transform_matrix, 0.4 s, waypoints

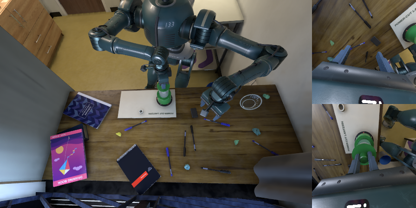R 336 114 183, 0 1 -100, -83 -56 -1, 23. L 398 381 198, -1 0 -100, -51 -86 0, 77. Base. Camera 720 321 839, -36 -26 -90, -43 90 -9
right matrix: 0.565 -0.825 0.002 0.336 -0.825 -0.565 0.014 0.114 -0.011 -0.009 -1.000 0.183; gripper: 0.023
left matrix: 0.860 -0.511 -0.005 0.398 -0.511 -0.860 0.003 0.381 -0.006 0.000 -1.000 0.198; gripper: 0.077
base: 0.000 0.000 0.000

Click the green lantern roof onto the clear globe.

right matrix: 0.564 -0.825 0.000 0.337 -0.825 -0.564 0.012 0.114 -0.010 -0.007 -1.000 0.182; gripper: 0.000
left matrix: 0.860 -0.511 -0.007 0.399 -0.511 -0.860 0.002 0.382 -0.007 0.002 -1.000 0.197
